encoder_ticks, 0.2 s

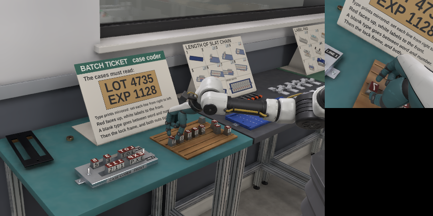R joints 3 45 89 26 -58 51, 470 -535 52, 14 15 -98, 74 -67 0, 13, tips 15 27 125, 15 67 126, 6 43 74, -10 40 66, -21 39 60. Torso joints 447. Base. Camera 427 636 637, 7 -92 -38, -99 -9 5
2086,2565,3060,2345,1387,2625,13,15,27,125,15,67,126,6,43,74,-10,40,66,-21,39,60,447,0,0,2048

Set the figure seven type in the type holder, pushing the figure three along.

2096,2547,3042,2332,1389,2611,13,15,27,125,16,66,125,6,43,74,-10,40,66,-21,39,59,447,0,0,2048
